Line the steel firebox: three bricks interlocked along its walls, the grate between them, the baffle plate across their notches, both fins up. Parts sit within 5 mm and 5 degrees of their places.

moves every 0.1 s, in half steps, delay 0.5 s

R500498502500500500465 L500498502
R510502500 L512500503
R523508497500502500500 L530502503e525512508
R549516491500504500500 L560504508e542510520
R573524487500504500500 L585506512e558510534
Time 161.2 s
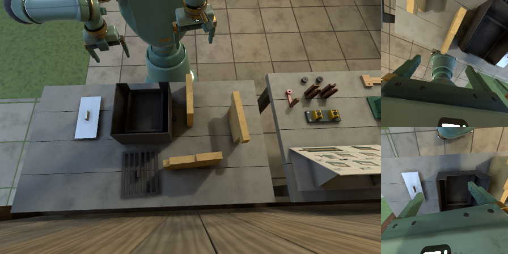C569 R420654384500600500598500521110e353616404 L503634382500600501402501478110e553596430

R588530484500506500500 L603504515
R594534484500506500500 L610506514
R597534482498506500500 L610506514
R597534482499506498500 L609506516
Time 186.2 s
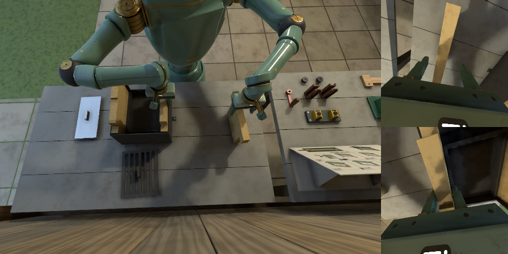C569 R470688349500600498400500497052e398637353 L555684337501600501401501489075e593631398

R500470502 L507524506
R500448500 L508544508
R500432500 L508556508
R500424502 L505560505
R500426502 L501556502
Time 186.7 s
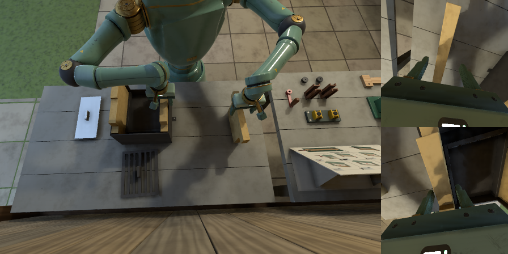C569 R469687349501600498400500497052e397637353 L555684337501600501401501489075e593631398

R500442502 L500542502500500500500
R500460500 L500528502
R500480502 L500512500
R500494502
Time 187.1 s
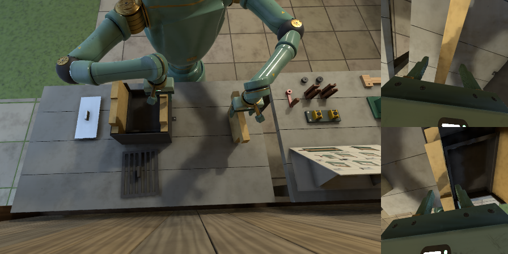C569 R469674349501600498400501497052e398631353 L556695338501600501401501489075e595638399

L500498502
L500498502500500500475
hold
L500500500
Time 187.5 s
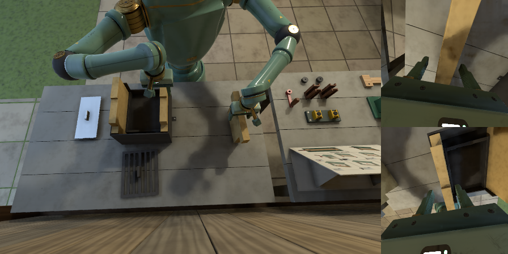C569 R469665349501600498400501497052e399627353 L557702338501600501401501489075e594642399

hold
hold
L500498502500500500460
L500498502500500500460
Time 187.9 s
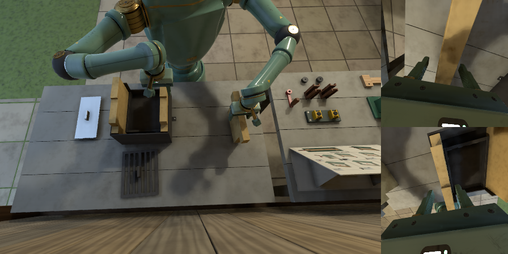C569 R469665349501600498400501497052e399627353 L557702338501600501401501489050e594642399

L500498502500500500490
L500498502500500500490
L500498502500500500490
hold
hold
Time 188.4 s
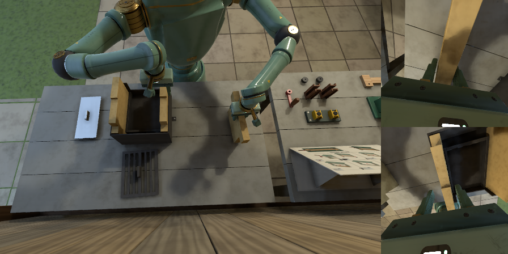C569 R469666349501600498400501497052e399627353 L556702338501600501401501489030e594642399

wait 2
L500482502
L500462502500502500500
L497428497498508500500
L493402494498516501500
L488390489495530503500
L485388484495544503500
L482390481493552502500
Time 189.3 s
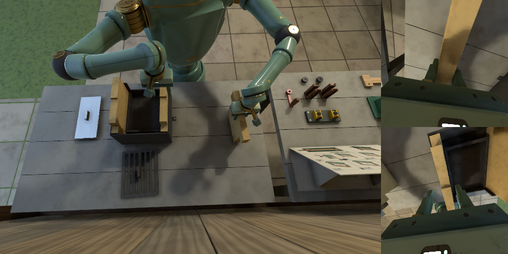C569 R470666349501600498400501497052e399627353 L557698339501600502401501490030e595640399

L480392479491556502500
R500498502 L478392478491558502500
L480392479491556502500
L480396481491554502500
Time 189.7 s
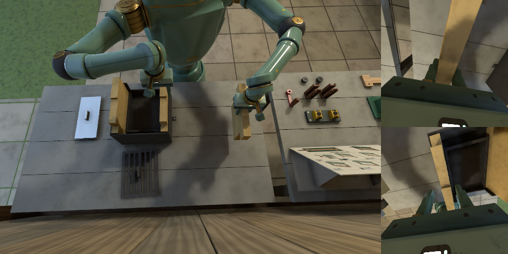C569 R469666349501600498400501497052e399627353 L555680336499600500401499510030e593630398

L482406481492552500500
L485438486492540500500
L490470491494526501500
L497490497498512500500
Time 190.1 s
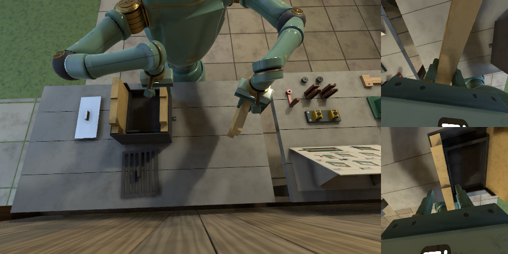C569 R469665349501600498400501497052e399627353 L550656331495600496416498554030e586621395

L500494500500504500500
hold
hold
hold
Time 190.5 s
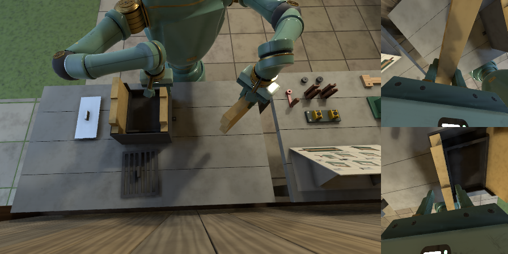C569 R469666349501600498400501497052e399627353 L547645328494600493433501574030e579616394

hold
B500500497
B500500489
B500500477
B500500463
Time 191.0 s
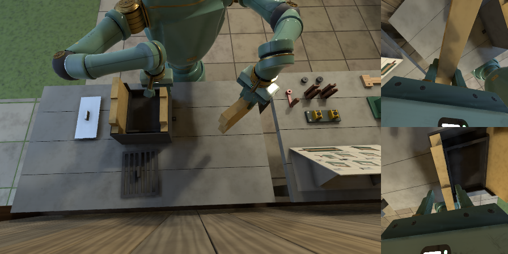C569 R469665349501600498400501497052e399627353 L548645328494600493433501574030e579616393

B499501452
B499501441
B499500433
B500500426
B500501422
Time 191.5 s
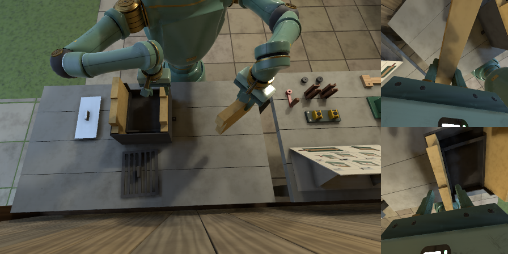C569 R464665350500600498400500501052e392627358 L541645325493600494437501577030e574616388

B499501420
B499501420
B499500422
B499500426
